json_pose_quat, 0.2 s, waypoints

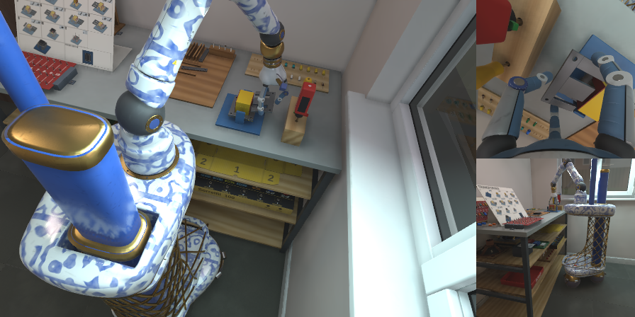R 439 -300 963, 0 -21 -98, 0 98 -21, 87, tips 0 -14 147, 62 33 149, -63 33 148. Base. Camera -395 -291 1628, 62 6 -78, 22 -97 10
{"arm": {"position": [0.439, -0.300, 0.963], "rotation": [0.001, -0.001, 0.994, -0.106], "gripper": 0.087, "thumb": [0.000, -0.014, 0.147], "index": [0.062, 0.033, 0.149], "middle": [-0.063, 0.033, 0.148]}, "base": [0.000, 0.000, 0.000]}

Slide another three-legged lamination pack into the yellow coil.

{"arm": {"position": [0.439, -0.299, 0.936], "rotation": [0.002, 0.001, 0.994, -0.106], "gripper": 0.073, "index": [0.049, 0.031, 0.151], "middle": [-0.051, 0.031, 0.150]}}
